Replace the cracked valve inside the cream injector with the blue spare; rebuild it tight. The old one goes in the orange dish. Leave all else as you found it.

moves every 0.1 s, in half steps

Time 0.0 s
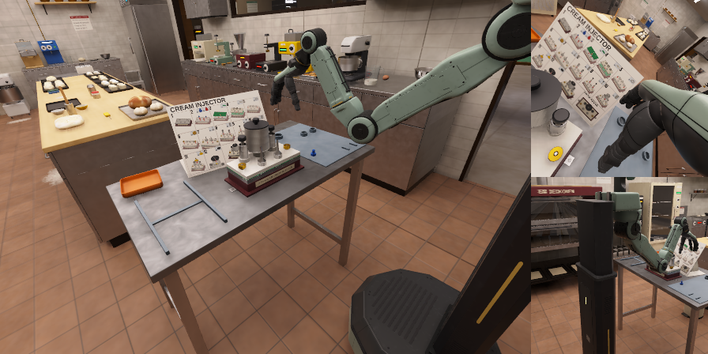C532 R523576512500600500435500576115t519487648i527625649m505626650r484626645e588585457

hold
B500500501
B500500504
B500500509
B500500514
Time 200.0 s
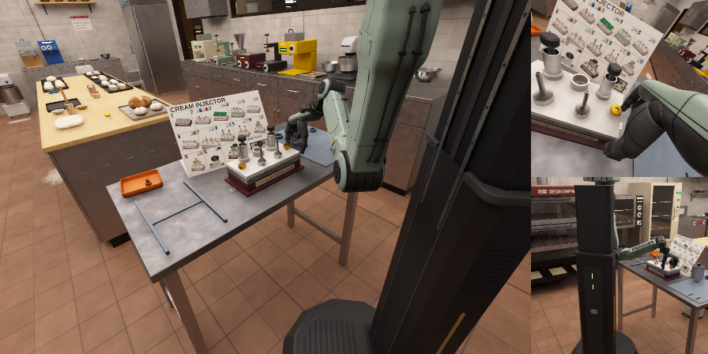C532 R531609480485599492453500588051t519509649i518605649m508553589r487548580e555581379

R542500472
R529500470i503491500
R501500474i500504501
R460500479i499508500
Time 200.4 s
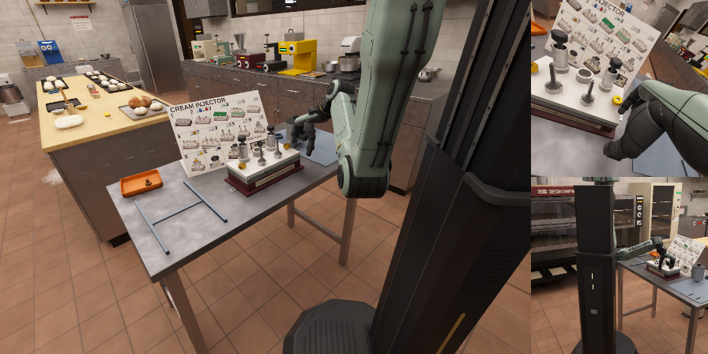C532 R534609474485598492453499588047t519509649i521597650m508553589r487548580e556581374

R436500488i499508500
R437500503
R450500517i500510500
R471500526i499513500
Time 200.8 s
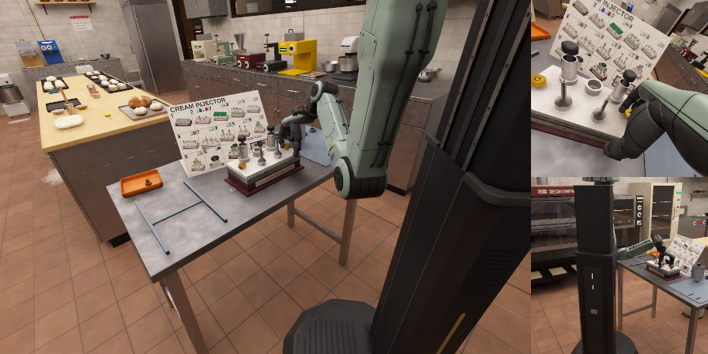C532 R522609475485599492452500588050t520509649i520602650m508553589r487548580e554581374

R501502527i499506500
R539500524i499500500
R560498512i500498500
R563500497i499494500
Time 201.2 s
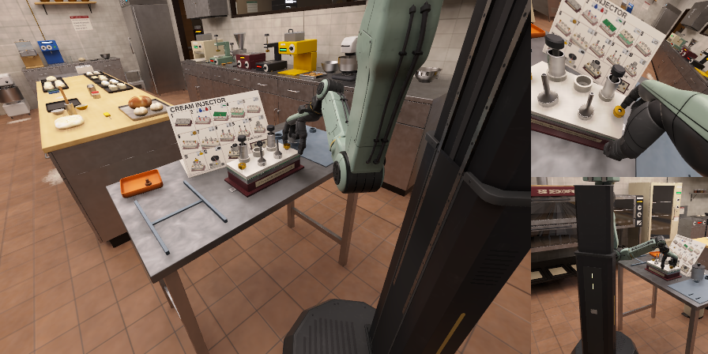C532 R530609480485599492452500588055t519509649i519613649m508553589r487548580e555581378

R554500481i499488501
R534500471i501488501
R500500472i501496500
R459500477i500501500
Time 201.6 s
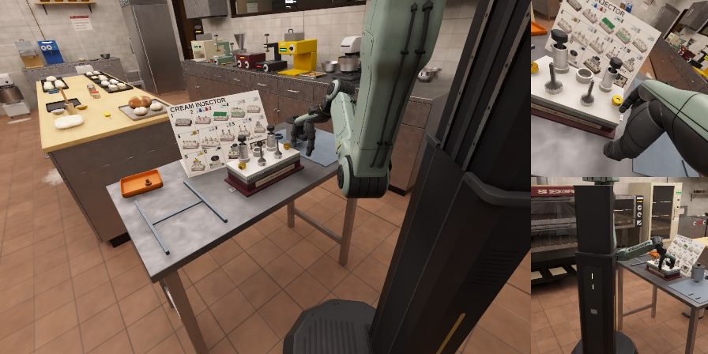C532 R534609474484598492453499588049t519509649i520600650m508553589r487548580e556581374

R436500488
R436500504i500504500
R450502517i501510500
R471500526i500513500
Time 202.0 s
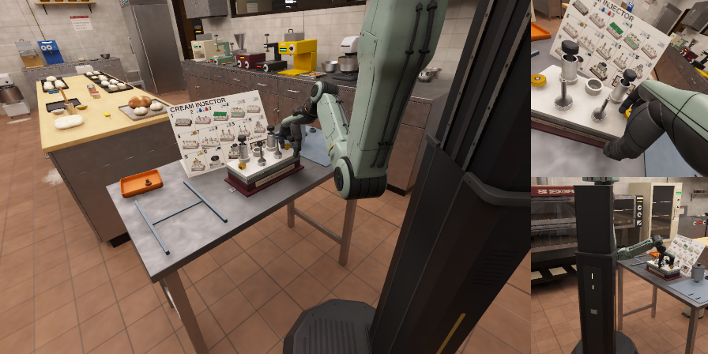C532 R522609475485599492452500588050t520509649i520602650m508553589r487548580e554581374

R502500529i500509500
R539500524i500501500
R560500512i500497500
R563500497
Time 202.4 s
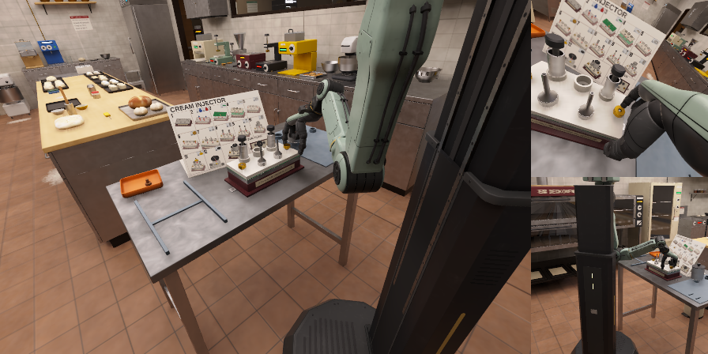C532 R530609480485599492452500588055t519509649i520613649m508553589r487548580e555581378

R554500481i498487501
R533500472i500487501
R500498472i500496500
R459500477i500501500
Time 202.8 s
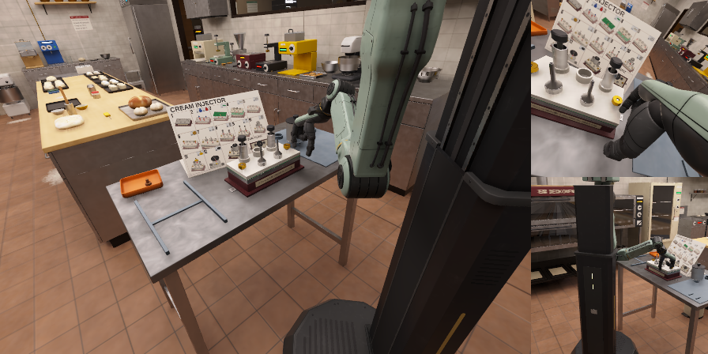C532 R534609474484598492453499588049t519509649i519600650m508553589r487548580e556581374

R436502488i500503500
R437502503i501504500
R450500517i501510500
R469500527i500513500
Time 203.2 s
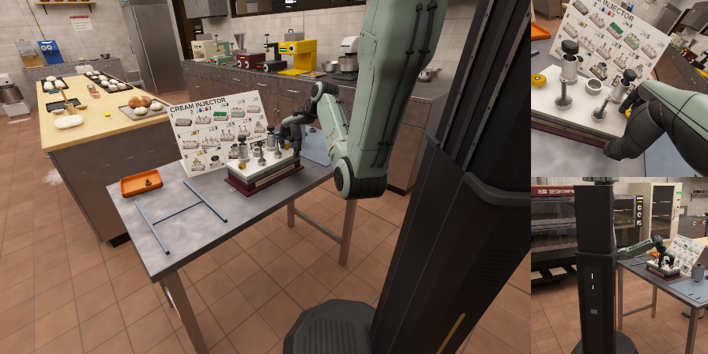C532 R522609475485599492452500588050t520509649i520602650m508553589r487548580e554581374

R501500527i500508500
R539500524i500501500
R561500514i500498500
R563500497i498494500
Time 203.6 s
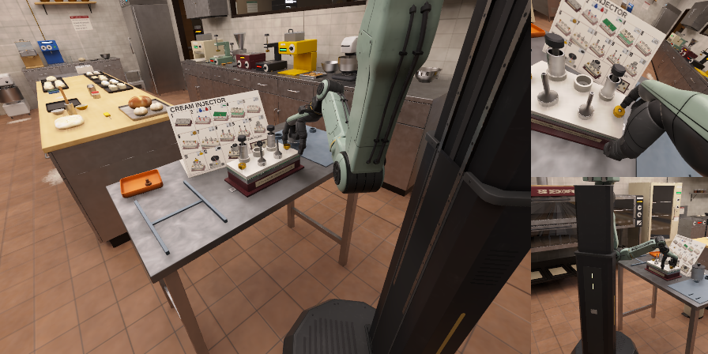C532 R530609480485599492452500588055t519509649i520613649m508553589r487548580e555581378

R554500481i498488501
R533500472i500487501
R500498472i500496500
R459500477i500501500
